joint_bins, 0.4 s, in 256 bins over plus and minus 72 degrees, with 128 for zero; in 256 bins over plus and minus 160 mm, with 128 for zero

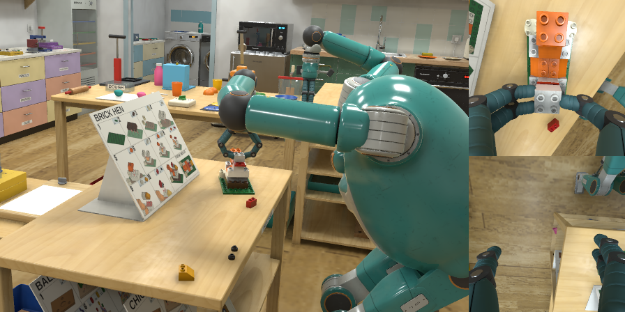R joints 129 145 -73 130 117 -107 -72, 248 -461 944, 0 1 -100, 0 100 1, 126, tips 0 -75 146, 12 74 147, -12 74 147. L joints 124 20 -70 85 -91 94 -74, 443 -136 819, 2 -2 -100, -97 -24 -2, 26, tips 0 23 129, 12 -20 130, -12 -20 130. Torso joints 311. Base. Camera 286 1335 1251, 11 -95 -28, -99 -13 5

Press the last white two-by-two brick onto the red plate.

128 128 128 128 128 128 128 255 128 128 128 128 128 128 128 128 128 127 127 127 127 128 127 127 23 128 128 128 128 128 128 128 128 128 128 128 128 128
